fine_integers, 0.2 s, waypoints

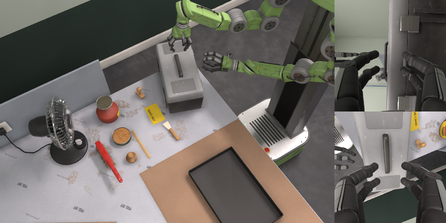R 556 -340 1136, 13 -4 -99, 93 -34 14, 45, tips 18 -31 147, 18 30 147, -18 30 147, -18 -30 147. L 412 -294 972, 73 -68 1, 1 -1 -100, 45, tips 18 31 147, 18 -30 147, -18 -30 147, -18 30 147. Camera 1158 740 2504, -22 -48 -85, -86 50 -6
55569,-34016,113607,24801,17316,1291,4479,1842,-3054,14663,1842,3025,14679,-1842,3025,14679,-1842,-3025,14679,41234,-29436,97220,-7535,17265,-17439,4495,1842,3066,14682,1842,-3029,14686,-1842,-3027,14685,-1842,3028,14686

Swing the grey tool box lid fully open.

55553,-33989,110888,24909,17292,1388,4578,1842,-3032,14659,1842,2999,14671,-1842,2998,14671,-1842,-2998,14671,41220,-29377,94493,-7540,17267,-17439,4529,1842,3062,14717,1842,-2995,14677,-1842,-2995,14677,-1842,2997,14678
